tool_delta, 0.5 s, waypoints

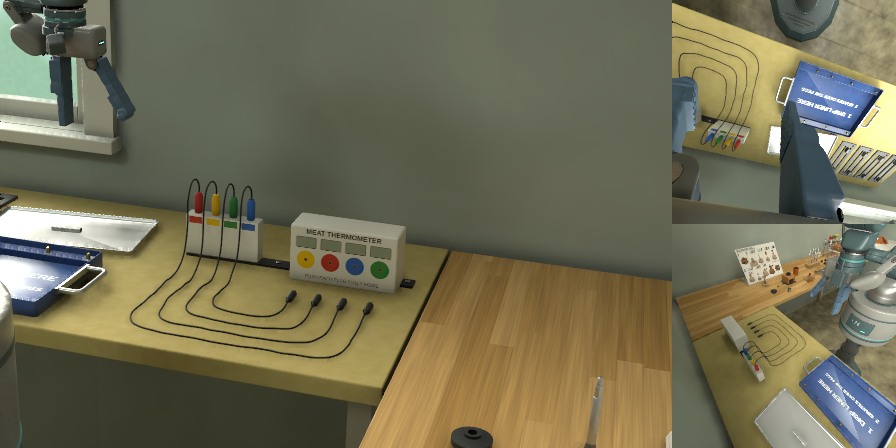R -406 446 1638, 0 100 0, -97 0 25, 90. Base. Camera 1636, 2 35 94, 100 -4 0

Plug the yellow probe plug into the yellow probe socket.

R501498500500500500500 B576432345
